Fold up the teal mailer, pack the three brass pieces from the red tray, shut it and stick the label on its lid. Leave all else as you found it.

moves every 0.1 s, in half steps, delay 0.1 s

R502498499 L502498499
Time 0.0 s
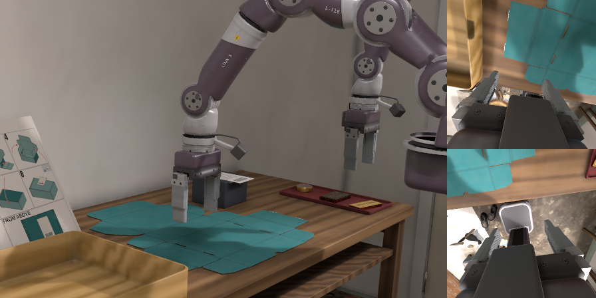C510 R583578645501600500556500583094e609457636 L488594583499600500556500583094e531484568

R484500509501500502500 L495494510502500501500
R457500523502502506500 L484488524506500505500
R434500537502504508500 L476486537507500508500
R421500543502504508500 L470482545507500510500
R412500548505504509500 L467480550510500512500
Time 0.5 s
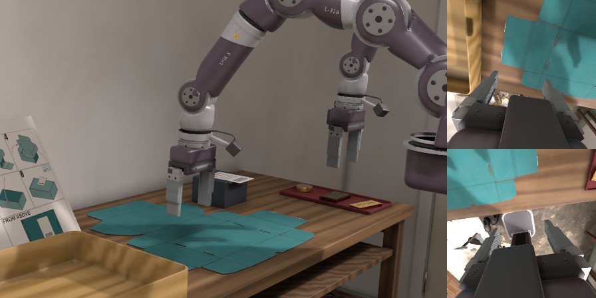C510 R571578651497600501557501582094e606459638 L484592589495600504556500583094e531484570

R402498550505504511500 L466478552512500511500
R399498552506504513500 L462476555512500511500
R395500555506504513500 L460476556512498513500
R394500557504504513500 L461476558512498513500
R394500557504504513500 L463478557512500513500
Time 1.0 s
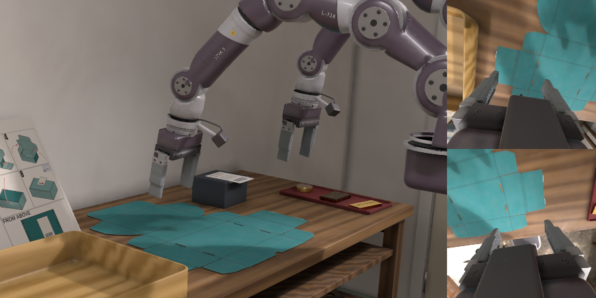C510 R543579665489599505560503580094e595469644 L473586605484598514555497583094e532486574

R397498554506504513500 L462478555512500513500
R402498550506504513500 L464478553512500511500
R410498546506504513500 L468478547511500509500
R419500543503504511500 L471480542509500510500
R430498538503504510500 L476484537507500510500
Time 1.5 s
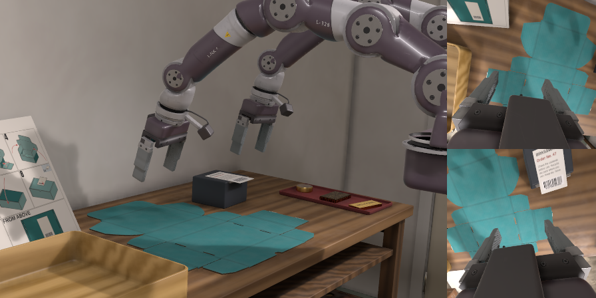C510 R516579680479597510563506577094e584484650 L463581619475594524555494583094e531490578

R442498530505502509500 L480486531507500508500
R464498519 L487490521506500505500
R487498506501500504500
hold
L504496499
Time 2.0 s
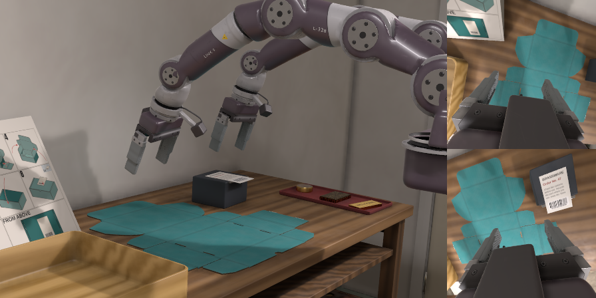C510 R505580686475596512564507576094e579497653 L459579625470591528556493583094e530493580

hold
hold
hold
R504496499 L504498499
L506498498
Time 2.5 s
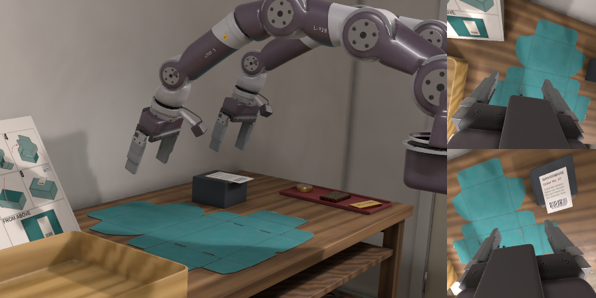C510 R505580686475596512564507577094e579496653 L459579625470591528556493583094e530493580

hold
hold
hold
R502502499 L502500499
R502512499e498518501 L502510499e498518501
R504524499e498532501 L502526499e498532501
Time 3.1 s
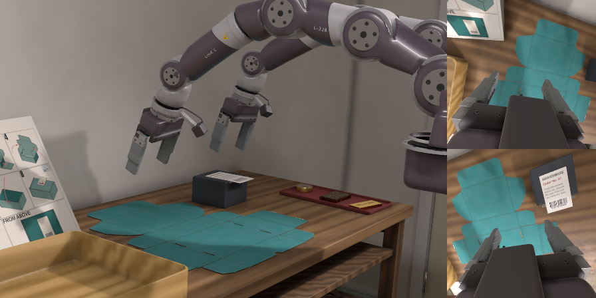C510 R505580685475596512564507577094e579496653 L459579625470591528556493583094e530493580

R504538499e498542501 L504538499e498542501
R502544499e496548501 L504544499e497546503
R502540499e496546501 L502538499e497544503
R504532499e498540501 L502532499e498540501
R504532499e498540501 L502530499e498540501
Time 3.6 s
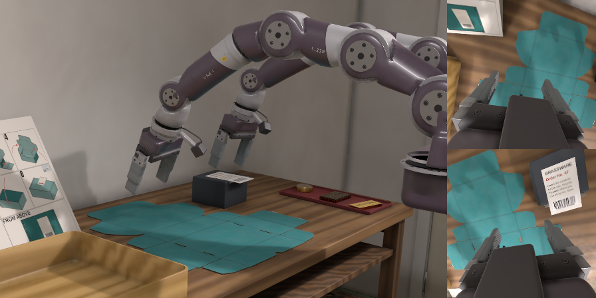C510 R505591685475596512564507577094e578506653 L459590625470591528556493583094e530503580

R504532501e498542501 L502532499e498540501
R502532501e498540501 L502530499e498538501
R502532499e498538501 L504532499e498538501
R504530499e498538501 L502530499e498538501
R504530499e498538501 L502530499e498538501
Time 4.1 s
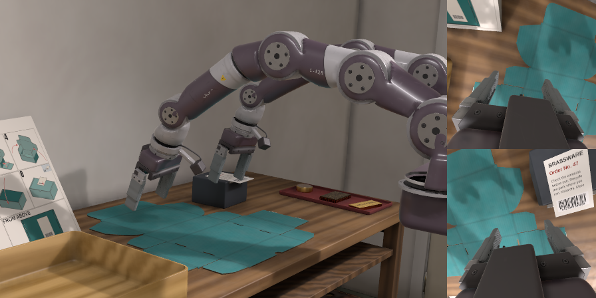C510 R505601686475596512564507577094e578516653 L459600625470591528556493583094e530512580

R502528499e498538501 L504528499e500536500
R502530499e498538501 L502528499e500538500
R504532499e498540501 L502532499e498540501
R504534499e498542501 L502534499e499540502
R502534499e498542501 L502532499e499540502
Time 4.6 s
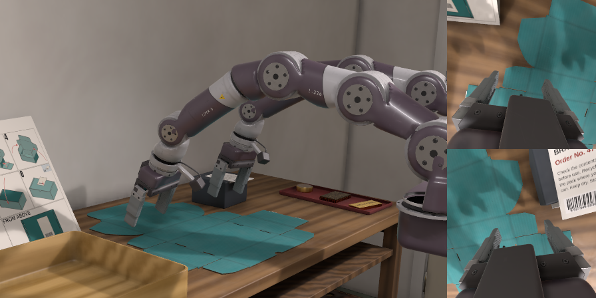C510 R506610685475596512564507577094e579525653 L459609625470591528556493583094e530522580

R502524499e498536501 L502524499e500534500
R502512499e500526500 L504514499e502526499
hold
hold
hold
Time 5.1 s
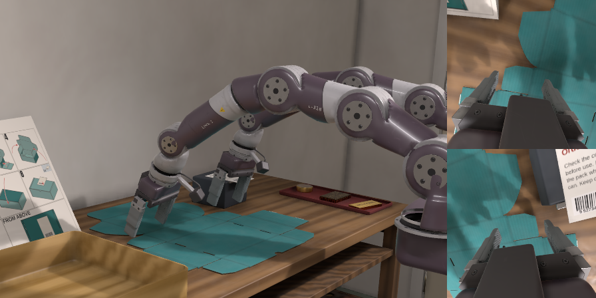C510 R505614686475596512564507577094e579532653 L459614625470591528556493583094e531528580

hold
hold
R504520499 L500518500
R504538499 L500536500
R502536501 L500534500
R501522502 L502520499
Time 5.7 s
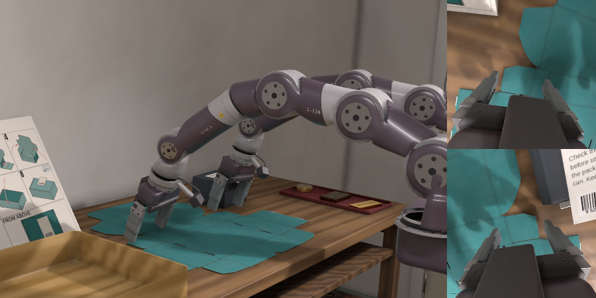C510 R506619685475596512564507577094e578534653 L459618625470591528556493583094e530532580

R504510499 L502508499
R504504499 L502506499
hold
hold
R494502494 L505504503
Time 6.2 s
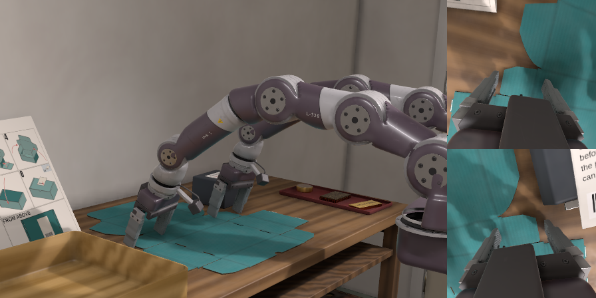C510 R506622686475596512564507577094e578536654 L459621625470591528556494583094e529533581

R486504488500500500500 L508502506
R485504486 L509500510
R490504488 L510500512
R493502490499500502500 L510500512
R495502491 L507500508
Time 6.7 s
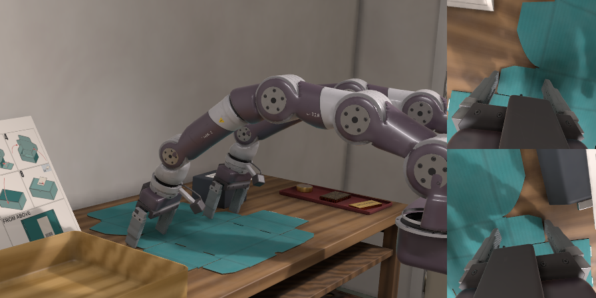C510 R503623684476596513564506576094e576539652 L460621627470591527556494583094e530533582

R495500491 L507498508
R495496491 L509494508
R495488491495500504500 L509488508503500497500
R495482491494500506500 L509482508505500496500
R495474489492500509500 L509474510509500495500
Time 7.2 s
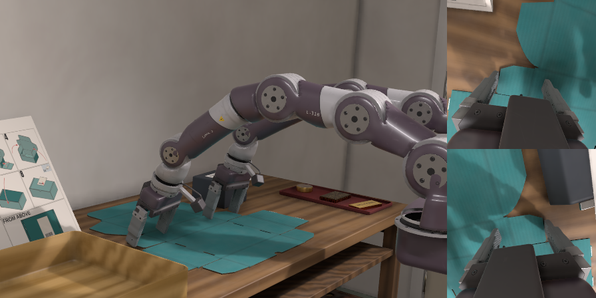C510 R503622684476596514564505576094e576539652 L460620627470591527556494583094e530532582

R492466488490500509500 L512468511510500493500
R491462484488500510500 L515464514512500490500
R488462483486502510500 L515466516514500490500
R488468483486502510500 L515472516514500490500
R492478486486500510500 L512480513512500490500
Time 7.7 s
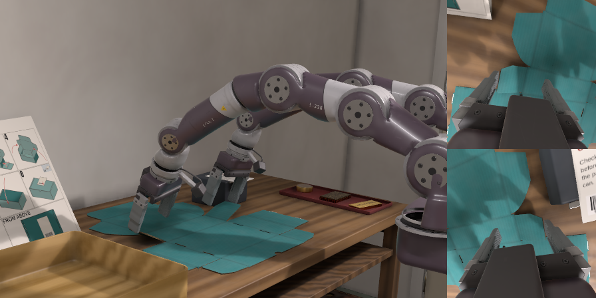C510 R502613682471595507564514576094e578532653 L461611628473590533555486582094e531527580

R502490501486500510500 L501492498513500488500
R513500515483500512500 L491502484517500487500
R517514522479500515500 L485514477521500485500
R519524521480500517500 L485522479521500485500
R509526510483500513500 L495524491519500488500
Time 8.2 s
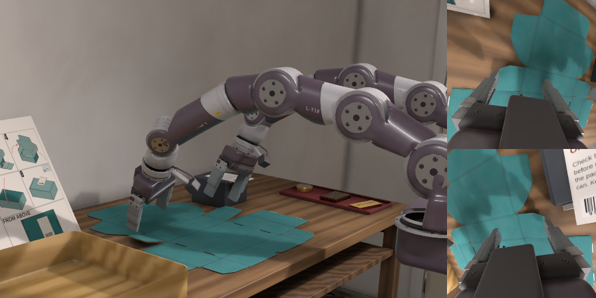C510 R503612684462592494562530573094e582530658 L459610627483588545553469579094e527531575

R498522494488500510500 L506520505514498492500
R493510485494500506500 L512512513507498496500
R490498480497500503490 L517500516502500499490
R493486485500500500500 L514486512
R497482490500500500470 L510482505500500500479
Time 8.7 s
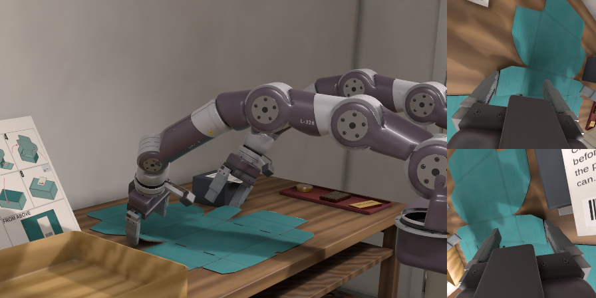C510 R503617683454588485559542569094e583533661 L460614627489584554550458576085e525536573

R501480498 L504480499
R504484499500500500472 L502484499499500498472
R505484503 L499484498
R507492502500500500471 L501492498500500500471
R507498502 L500496494
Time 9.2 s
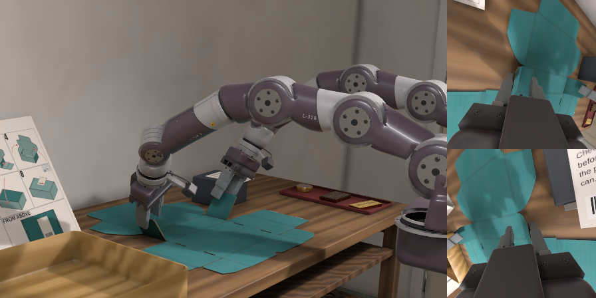C510 R502612682455588486559542569036e583530660 L461610628490584553550458576036e525533573

R507502502500500500493 L502502493500500500493
R505502503 L503502495
R505504503500504500500 L499502496
R505504503 L499502496
hold
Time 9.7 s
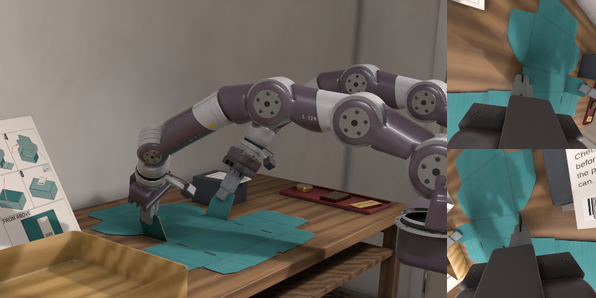C510 R503612682454588484557542571002e584530661 L461610627491583554552457574002e525534572

hold
hold
R515504495 L514500492
R530504489 L527500486
R541504483 L538500480
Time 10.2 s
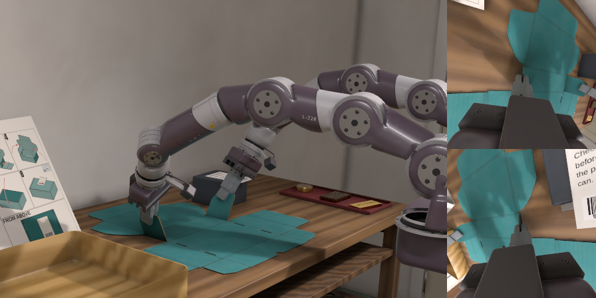C510 R504612682454587484556543571002e584529661 L461610627491583555552457574002e525533572

R546504480501508496500 L543500477
R548504479 L543500477
R548504479 L542500479498496499500
R543504483 L538500482
R535502483501508496518 L533500486498494499518
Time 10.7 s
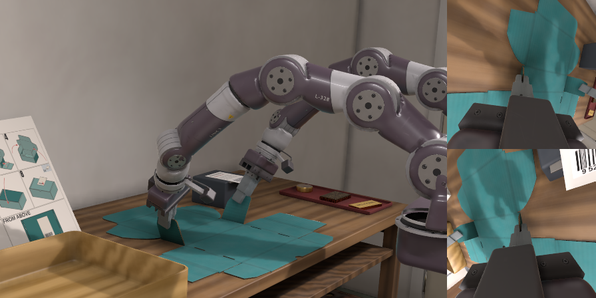C510 R515612677453587484556543571002e589519658 L472611621491583555553457573002e530522569

R516500483 L525496499496492499500
R497494476499506496515 L521492515496492499515
R484492469 L523494528494498494500
R477496465497500497500 L527498536493502490500
R473502458496498495500 L531504541495504489500
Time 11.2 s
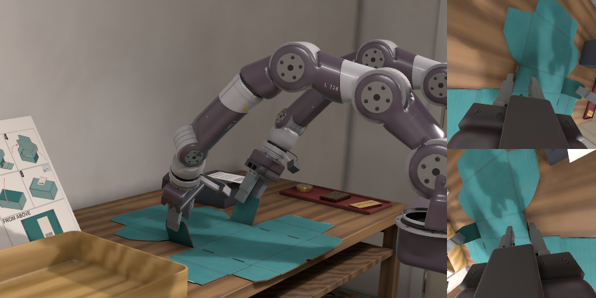C510 R517611671454588486559542569034e590515655 L479609622490585552549459577034e534517571

R471506459494498495500 L529502541495506491500
R473512460495498497500 L526506538495506491500
R474518464497498497500 L527516534495506489500
R479524471497498497500 L521524527495506489500
R485528479496498499500 L516528518493504492500
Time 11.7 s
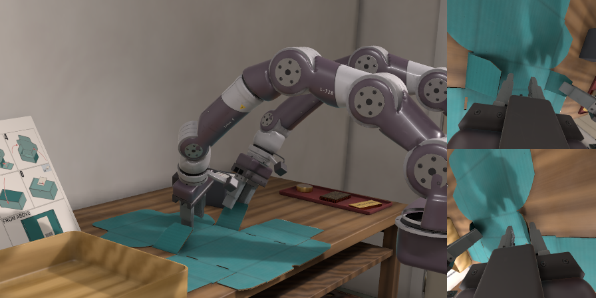C510 R509614661459589482560541569034e584520650 L486612633501588547549459577034e535520578

R493528485495498497500 L512528513493504492500
R494526487497498497500 L509526508495506491500
R496518493 L503516503
L502506501
L502500499
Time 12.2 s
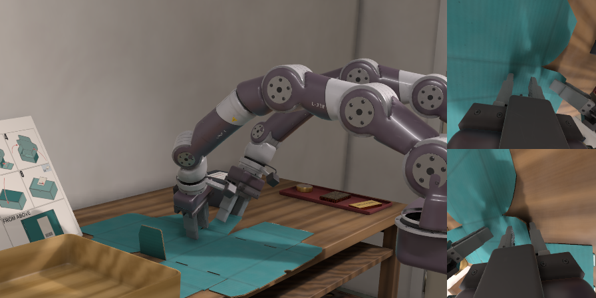C510 R506620658462590479560542568034e581527650 L489619637510590542549459577034e533528582

R504496499500500500506 L502496499500500500506
R505476503 L499476496498500501500
R509450510504500499507 L494452487497500503507
R518440519508500493500 L487440479494500506500
R525440528514500490504 L481440470486500508504
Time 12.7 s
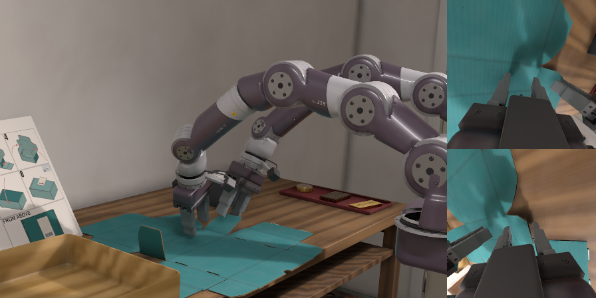C510 R507616659462590480560541569046e582523649 L488614636509591541550460577046e534525582

R528444537517500487500 L474444464481500512500
R533450532520496483510 L482450462477502515522
R548468494527478477500 L533468459472506519500
R565486453532454474509 L588492459469510522515
R584494420532432474500 L598520470474508516500
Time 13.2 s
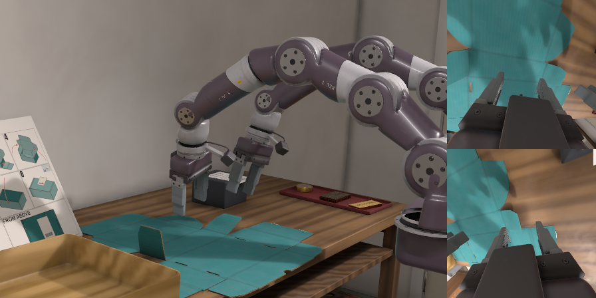C510 R516602664476597494558519579060e587512646 L486601626497597524555482582072e540512580

R594498405528420477507 L579548484480504508507
R585508409524420484500 L549576496485502505500
R570518420518422490506 L528588502
R561532425514420492500 L513570502496500501500
R557544426513418494506 L504540501
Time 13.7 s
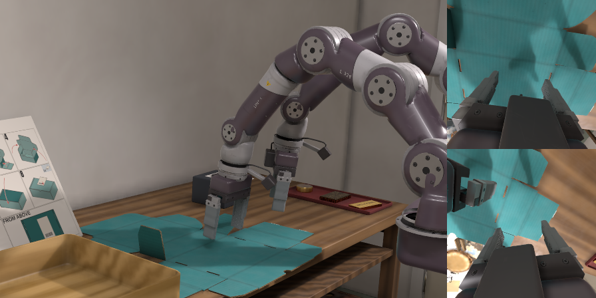C510 R537603641490599509493490599082e594500630 L504616622489599508559500581094e548511586

R552550430511422497500 L504522499
R546552438509426495506 L502514499
R537546449507438496500 L501514498
R528536460503454497500
R516520478502474499500
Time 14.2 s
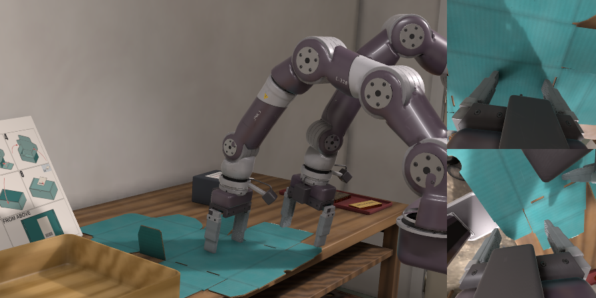C510 R550617624487598512430483569094e595501619 L504622622488599508559500581094e546514587

R506506494500492500500
hold
R500498500
hold
hold
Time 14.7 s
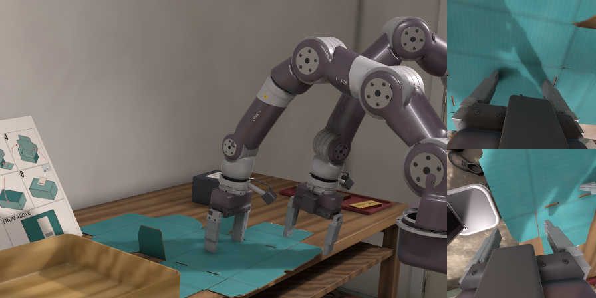C510 R552619621486598511422483560094e594502618 L504622622489599508559500581094e546515587

R498498501
hold
hold
hold
R497484509499510502500 L497490497498500501492
R493466519497522503500 L491466492498500501482
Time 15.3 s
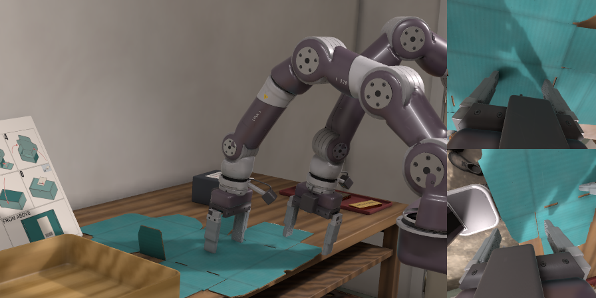C510 R552619621487599511422483560094e594502618 L504622622489599508559500581094e546515587

R490460524495530504500 L483444491501500502500
R483462528493538504500 L477438486502500499488
R465470544485556507500 L456436472504498499500
R443478559480572510500 L433436458508498498488
R425482571474584512500 L418444450511496497500
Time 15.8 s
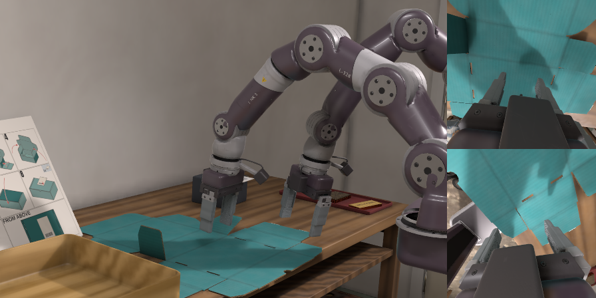C510 R546610629486599508449486585094e597498624 L497609618489599509558499581064e546508581

R412484577471590513500 L409458442516494497492
R404490575471586513500 L402476438523492501500
R397496569470580511500 L402492438529488506494
R392500564466576510500 L419502447528486508500
R394504557463568509500 L443510463523488508500
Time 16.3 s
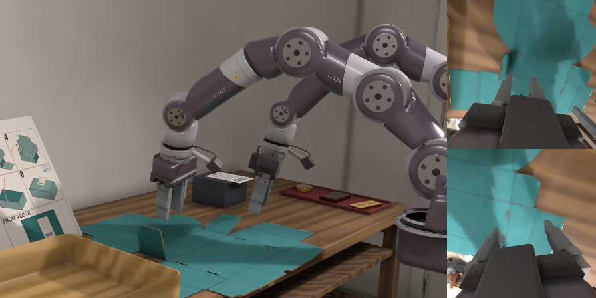C510 R521607649478597496528510596094e588508638 L471599602489596527553483583038e535511566

R428512538471546509500 L475524487514492506500
R465518517480522510500 L499538504
R489524505486508510500 L509544510
R498530501492502509500 L511542509
R501520498 L506524506
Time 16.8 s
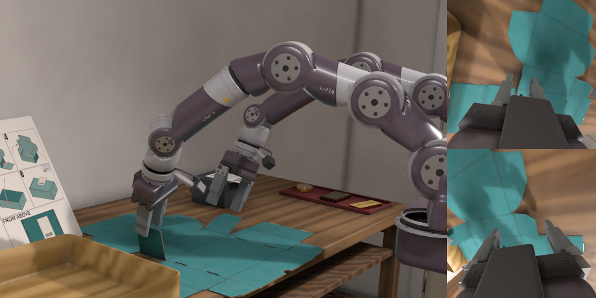C510 R504612658467593482559535573094e581523648 L464608598484592537549475584038e530517562

L505506503
hold
hold
hold
hold
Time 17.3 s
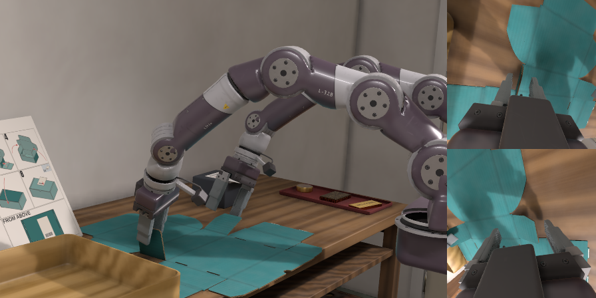C510 R504614657465592481558537573094e580525648 L464611599483592536549475584038e530519563

hold
L502496501
R504498501
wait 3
R498510492495500504500 L503498495502500499462
R493520485490500507500 L502498493
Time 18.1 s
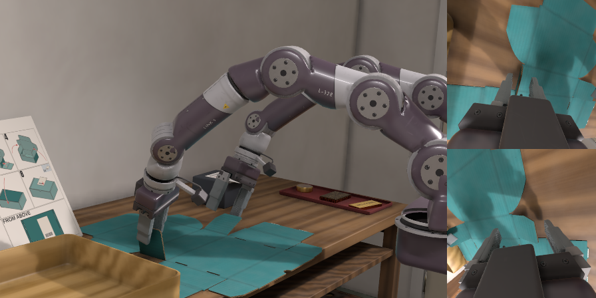C510 R504614657465592481558537573094e580525648 L464611599483592536549475584038e530519563

R490514482 L503498495
R490500480499500502490
R493486485
R500480494500500500478
R504480501
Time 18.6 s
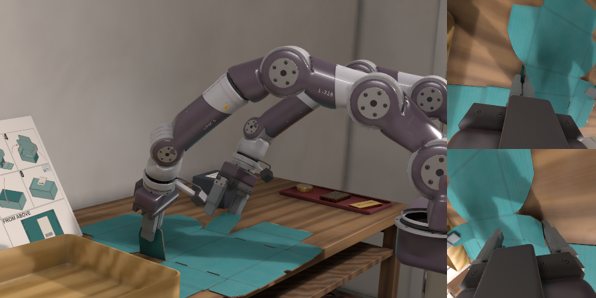C510 R502616653462590477556542571084e579527647 L464611598484591537549474584006e529519562

R505482503500500500472
R505486503
R507492502500500500472
R507498502
R506502505498500501493
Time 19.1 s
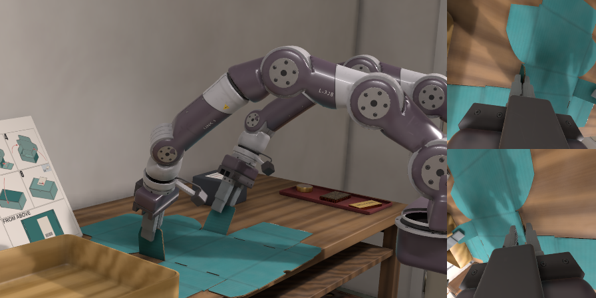C510 R502613653463590477557542571007e580524647 L464611598484591537549475584006e529519562

R505504503
hold
R505508503
hold
R505506503501506496500
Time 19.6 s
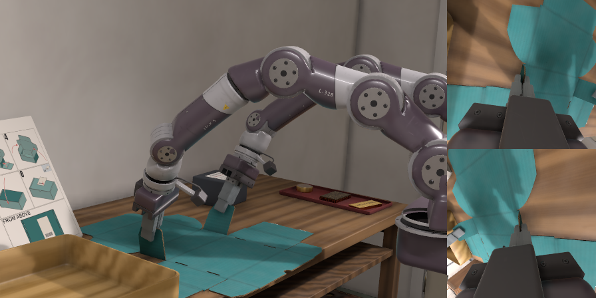C510 R503612653462589475554543572002e581524648 L464611598484591537549475584006e529519562

hold
hold
R515506514501508496500 L512500513500500500500
R525506528 L521500527500502500500
R532506538501510496500 L526498538
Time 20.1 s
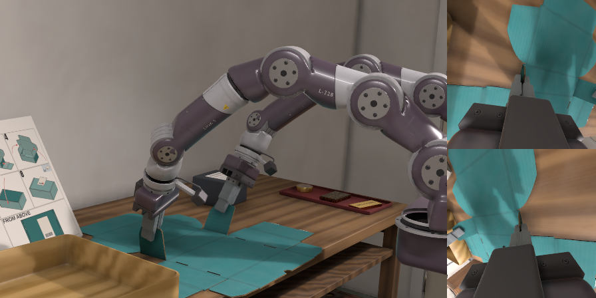C510 R504612654462589476553543573002e581524648 L465611599484591537549474584006e530519563

R536506543 L530498543500502500500
R540506549501510496500 L531498547500504500500
R542506548501512496500 L533498548
R541506546 L533498546500504500500
R539506545501510496500 L532498545
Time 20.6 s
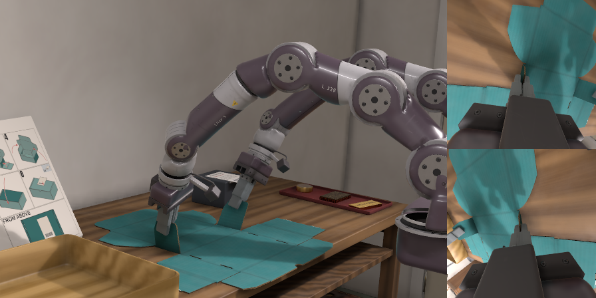C510 R512612665461589476555544571002e586521654 L472611611485591538551475582006e533517569

R533506540501510496500 L527498540499502498500
R526506530503510495518 L522498531499502498500
R509502510 L513498517
R490496488501506496523
R479490473 L504500501
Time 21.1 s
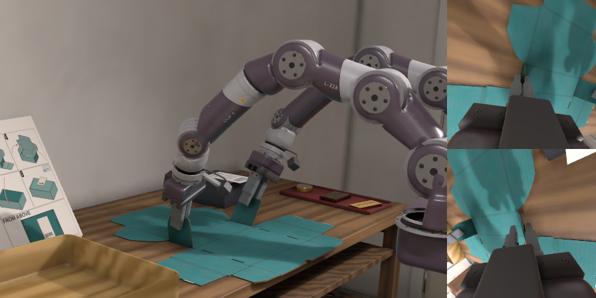C510 R519613673461589478558543569020e589519658 L478611620486592538553475581006e536516574

R475492466
R473498460
R471504459
R472508463
R476516468
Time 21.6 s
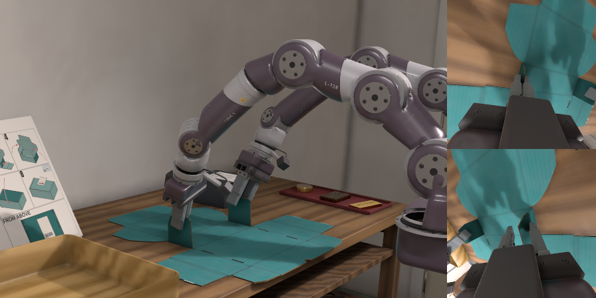C510 R512612664462590479560541569034e585520653 L478611620486592538553475581006e536516574

R482522474
R487526479 L502500501502500499514
R492528486 L507498510505502496500
R497526490 L515496521508504493526
R499516496 L518492526515504487500
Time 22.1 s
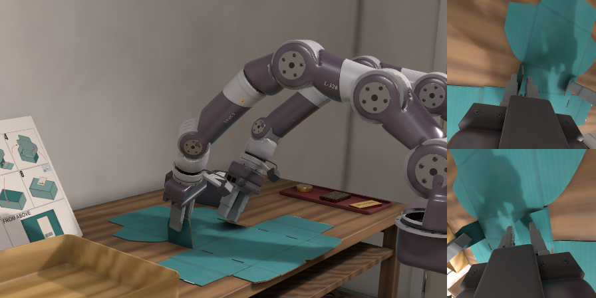C510 R506618658462590479560541569034e581526650 L479611621487591539553472580020e536516574

R501510498 L521490527521504479500
R501510498 L518494526514504483500
L518500526502502491500
L521508529496502495500
L524516530496504495500
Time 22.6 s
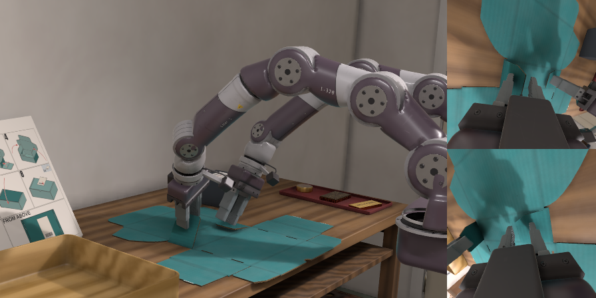C510 R506620657462590479560541569034e581527650 L484610628500587549550458575034e534519575

L520524525498504494500
R502506499500500500507 L517528520498502494500
R505484503 L512528513496502495500
R511460509501500498506 L509526508496504495500
R518442519507500496500 L506516505
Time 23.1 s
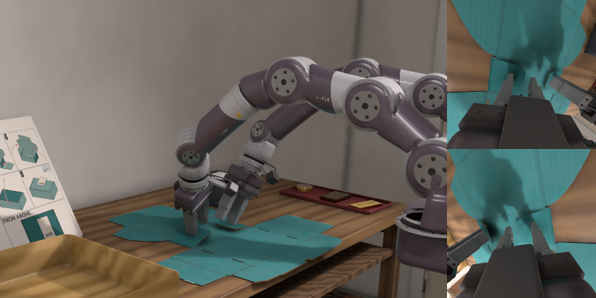C510 R506618657462590479560541569040e581526649 L488617635506589545550458575034e534525580

R525438528514500492504 L504508501
R527442536517500487500 L504508501
R533448532520496483510 L504504501500500500506
R547468496527478477500 L501482496498500501500
R563486454532454474509 L497458489496500501507
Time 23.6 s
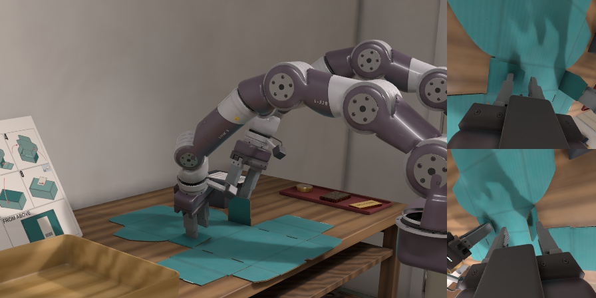C510 R513604665471595491562526574060e586515648 L489618635507589544551458575039e533526581

R583492421532432474500 L485442477494500506500
R596494404530420476507 L480440468488500510504
R589504408524420484500 L476442463483500513500
R572516420518422490506 L482448462477502515522
R562532427513422494500 L532470459472506517500
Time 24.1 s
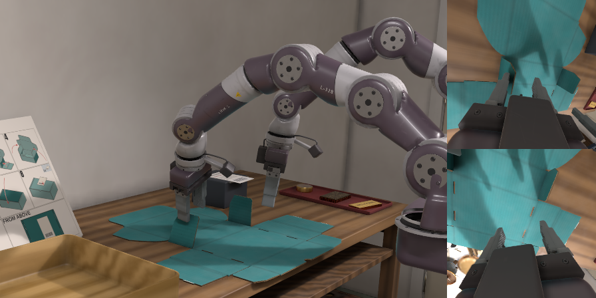C510 R533602645491599508508493599076e593502632 L484604629501593536553469579050e536517578

R556542431511420495506 L584496460465510517514
R553548434511420495500e497500463 L596522471469510514500e540468509
R548550437510426497506e490506466 L579548484478506509508
R536546447508438498500 L551576495485502505500
R528536460505452496500 L528588502492500502500
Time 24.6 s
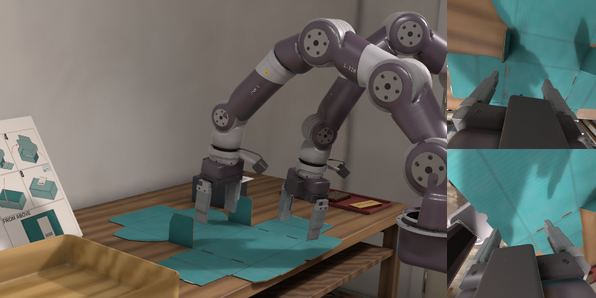C510 R548614626488599511438483577094e594500621 L500606620490599512561497579094e549506581

R516520478501474498500 L513568502
R508504491 L506540500
L504522499
L504514499
L502512499
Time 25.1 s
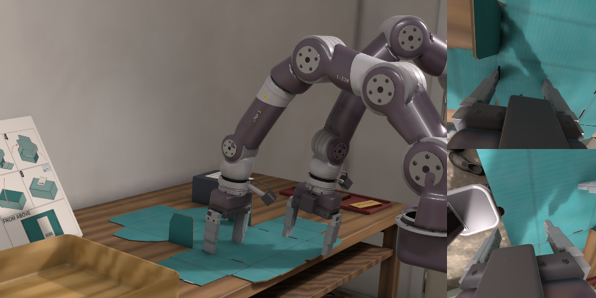C510 R552619620487599511422483560094e594502617 L504622621489599509561500579094e547514586

R501500502500500500500 L502512499499500498500
hold
hold
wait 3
R498500501
hold
